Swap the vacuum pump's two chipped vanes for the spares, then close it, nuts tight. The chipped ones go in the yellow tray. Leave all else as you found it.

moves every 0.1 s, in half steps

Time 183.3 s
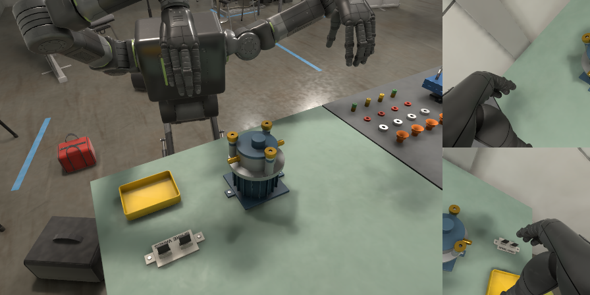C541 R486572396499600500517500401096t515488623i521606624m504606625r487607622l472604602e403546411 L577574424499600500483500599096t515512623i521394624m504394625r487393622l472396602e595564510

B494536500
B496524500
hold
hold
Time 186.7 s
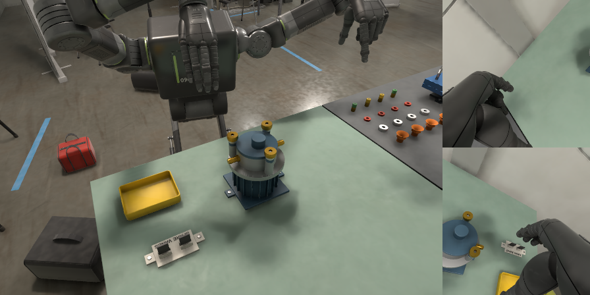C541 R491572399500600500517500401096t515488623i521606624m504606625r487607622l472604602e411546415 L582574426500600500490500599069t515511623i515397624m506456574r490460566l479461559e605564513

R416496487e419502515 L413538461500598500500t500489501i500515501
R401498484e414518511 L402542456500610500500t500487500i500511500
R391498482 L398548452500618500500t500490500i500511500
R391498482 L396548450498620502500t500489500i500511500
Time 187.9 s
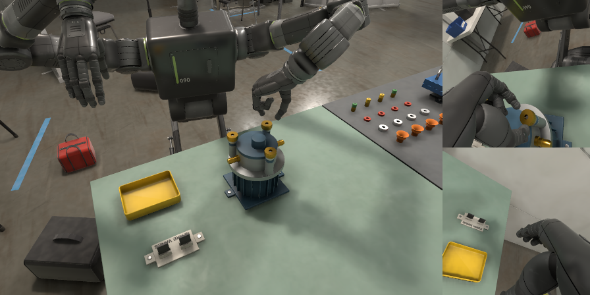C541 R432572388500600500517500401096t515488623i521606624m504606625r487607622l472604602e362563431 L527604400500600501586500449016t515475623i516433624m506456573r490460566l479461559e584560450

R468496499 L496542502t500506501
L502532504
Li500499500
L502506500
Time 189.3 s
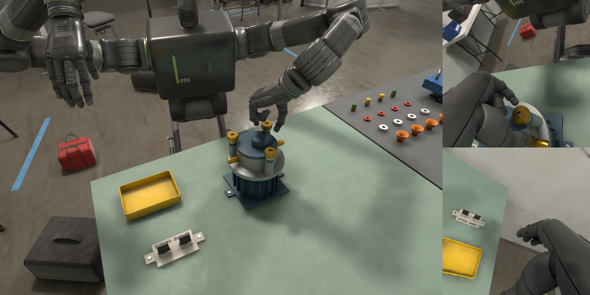C541 R428572388500600500517500401096t515488623i521606624m504606625r487607622l472604602e360565433 L527611400500600500585500447026t515481624i515425625m506457574r490460566l478461559e585562449

L500494504t500491500i500508500
L500494504500498500500t500488500i500511500
L500496504500494500500t500489500i501512500
L500498504500490500500t500501500i501511500
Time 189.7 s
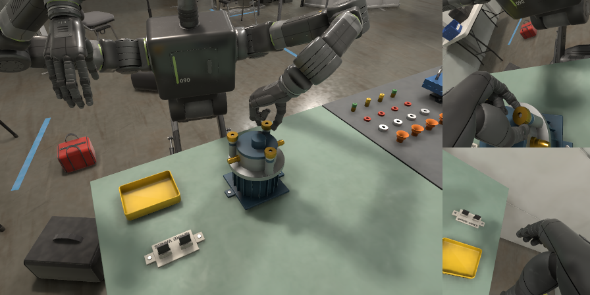C541 R428572388500600500517500401096t515488623i521606624m504606625r487607622l472604602e360565433 L527610400500600500586500449013t515474625i515434626m506457574r490460566l478461559e585562450

L500498504500482500500t501494498i501505498m500500499r500500499
L500498502498444500500t502485496i502510496m500500497r500500497l501500497
L502498502498400500500t503478494i502514494
R502496504 L502498504498374500500t503480494m500500497r500500497
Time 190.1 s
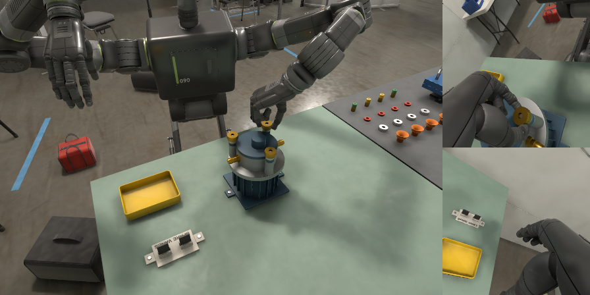C541 R428572388500600500517500401096t515488623i521606624m504606625r487607622l472604602e360565433 L527610400501600500598499482012t514473624i516436625m506456572r490460564l479461557e591560457

L500496504500370500500t504479494i502516495m500500497r500500497l501499498
L498496504500380502500m500500497l501499498
L498496504498390502500t505481495m500500497r500500497l500500498
L496496504498404502500m500500497l500500498
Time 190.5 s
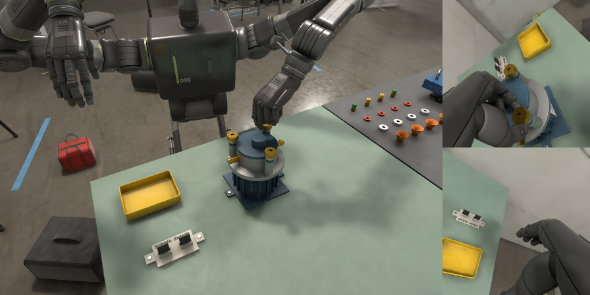C541 R428572388500600500517500401096t515488623i521606624m504606625r487607622l472604602e360565433 L527610400500600500580500559012t513473624i516435625m506456568r490460561l479460555e594550474

L496496504498418500500t506480494m500500497r500499497l500500498
L496498502500432500500
L496496502500436498500t508480494m500500497r500499498l500499498e409408520
L496498504500436498500e432438509
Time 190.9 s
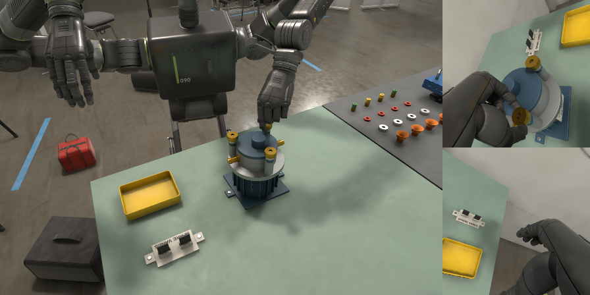C541 R429572388500600500517500401096t515488623i521606624m504606625r487607622l472604602e360565433 L528610400500600500541500591012t512473624i516436625m506456565r490459558l479460552e581533481

L496498504500434498500e464472495
L496498502500430500500m500499499r500499499l500499499e491500478
L496498502498428500500e497510464
L496496502498422500500e498522444
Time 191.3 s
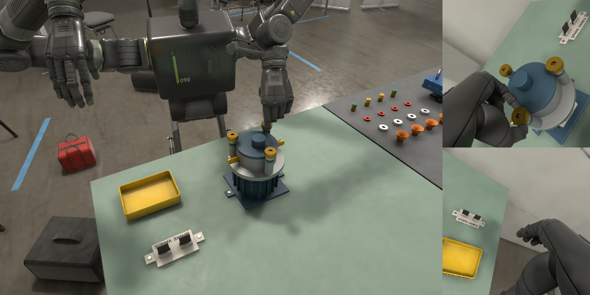C541 R429572388500600500517500401096t515488623i521606624m504606625r487607622l472604602e360565433 L528610400500600500496500600012t513472624i516435625m506455563r490458556l478458551e577530478

L496496500500410498500r499499499e503540416
L496496500500406498500e508562394
L496496500500434500500e505554418
hold
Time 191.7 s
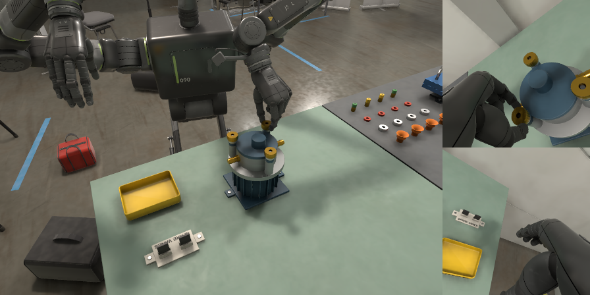C541 R428572388500600500517500401096t515488623i521606624m504606625r487607622l472604602e360565433 L528610400500600500444500583012t514472624i516435625m506455563r490457556l478458551e578540462

L496496500500494500500
Lt507481494r500499500
hold
L496496500500504500500t504490498i501509498
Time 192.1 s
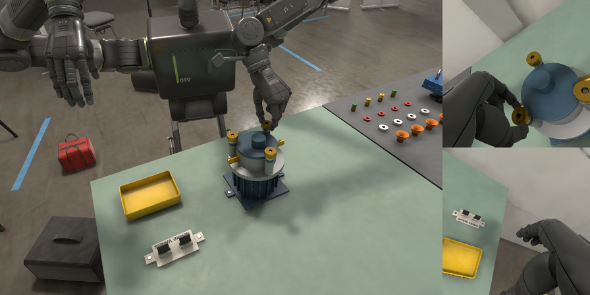C541 R428572388500600500517500401096t515488623i521606624m504606625r487607622l472604602e360565433 L528610401500600500442500581012t514472624i516435625m506455563r490457556l478458551e578540462

L496494500500512500500t499500500i500500501r500501500e514516499
L498494500500540500500t500501500i500499500e548544508
L498496500500584500500t500502500i501499500
L502498502500610500500t500502500i500499499e592578552
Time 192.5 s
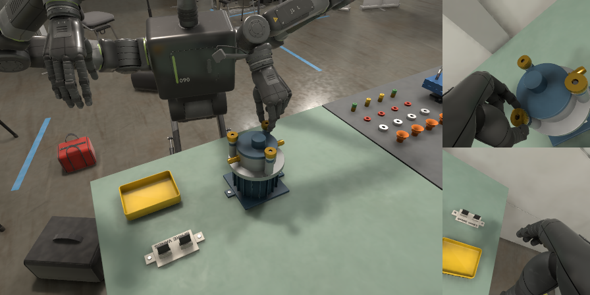C541 R428572388500600500517500401096t515488623i521606624m504606625r487607622l472604602e360565433 L527610400500600501466499594015t514474624i516433626m506455563r490458556l478458551e586547464

L504498504498612500500t500502500i500497500
L504498504498606500500t499503500i500497500
L502498502498602500500t500503500m500501503r500501502l500501501
L500498500500598500500i500499500m500501506r500503503l501503503
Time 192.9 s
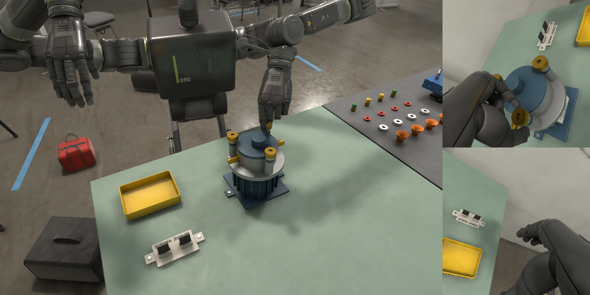C541 R428572388500600500517500401096t515488623i521606624m504606625r487607622l472604602e360565433 L527610401501600500538500593020t514477624i516430626m506456563r490458556l478458551e598560472

L500498500500598502500m500500506r500501506l500501504
L500498500500598502500t501500500i499499500m500500506l501501503e509548474
L502498502500600502500m500500506r500500503l500499504
L500498502500606500500m500500502r500500502l501501504
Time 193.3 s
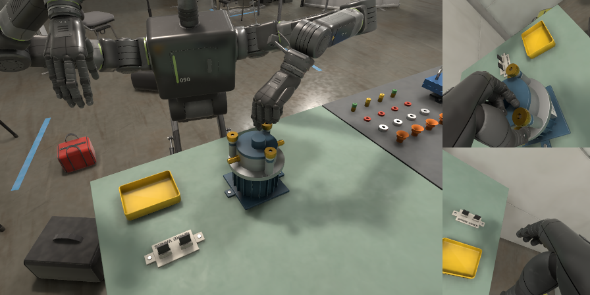C541 R428572388500600500517500401096t515488623i521606624m504606625r487607622l472604602e360565433 L527610400500600500587499549020t515478624i515429626m506456572r490460562l478460556e600568468

L500498502500616500500m500500502r500500502l501501504
L498498502500624500500r500500502e451504416
L498498502500630500500m500500502r500500502l500500501
L498498502500606500500r500500502
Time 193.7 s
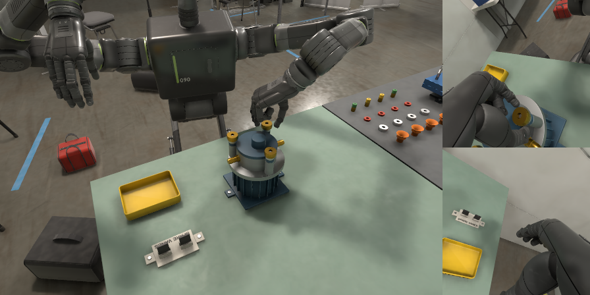C541 R428572388500600500517500401096t515488623i521606624m504606625r487607622l472604602e360565433 L527609400500600500595500470020t515478624i515428626m506457574r490460565l479461559e592570453

L498498502500556500500
L502498502500518500500
hold
hold
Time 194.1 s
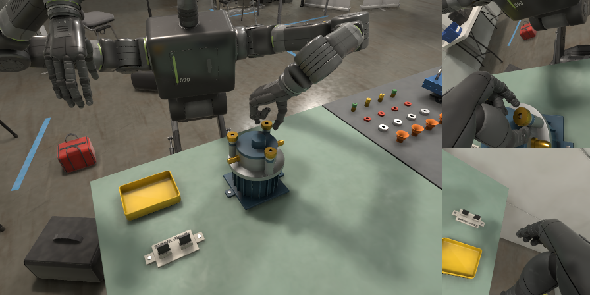C541 R428572388500600500517500401096t515488623i521606624m504606625r487607622l472604602e360565433 L527609400499600500585501447021t515478624i515428626m506457574r490460566l479461560e588571447

L500500502
hold
L500498502500498498500t500494500i500507500
L500498502500496500500t500489500i500512500
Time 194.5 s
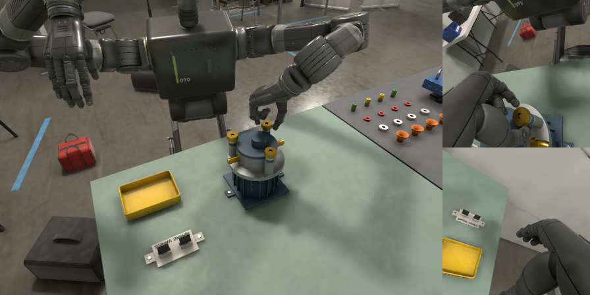C541 R428572388500600500517500401096t515488623i521606624m504606625r487607622l472604602e360565433 L527610400500600500585500447018t515477624i515430626m506457574r490460566l479461560e587571447

L500500502500492500500t500497500i500505499
L500500502500488500500t501493498i501507497m500500498r500500498l500500498
L500500502500464500500t501489496i502510496m500500497r500500497l501500497
L502498502498420500500t501488497m500500497r500500497
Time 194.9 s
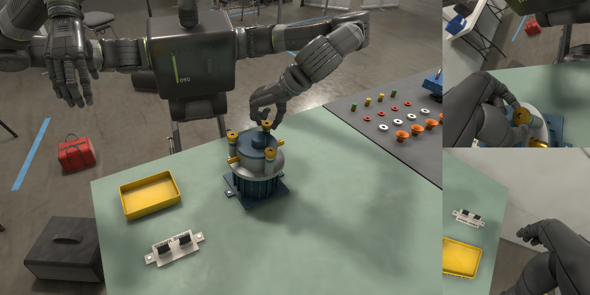C541 R428572388500600500517500401096t515488623i521606624m504606625r487607622l472604602e360565433 L527610400500600500590500457013t515474624i515435625m507456573r490460564l479461558e589570449

L502498502498386500500m500500497r500500497l501499497
L502496504498374500500m500500497r500500497
L500496504500380502500t502489498i501510498m500500497r500500497l500500498
L500496502500390502500t504489498m500500497r500500497l500500498
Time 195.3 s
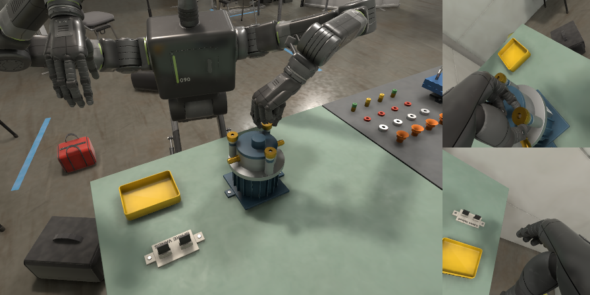C541 R428572388500600500517500401096t515488623i521606624m504606625r487607622l472604602e360565433 L527610400501600500594499534012t513473624i516435625m507456569r490460561l479460555e598566466

L498498502498400502500
L498498502498408500500m500500497r500499497l500499498
L498498504498408500500
L498498504500410498500t504488497m500500497l500499498
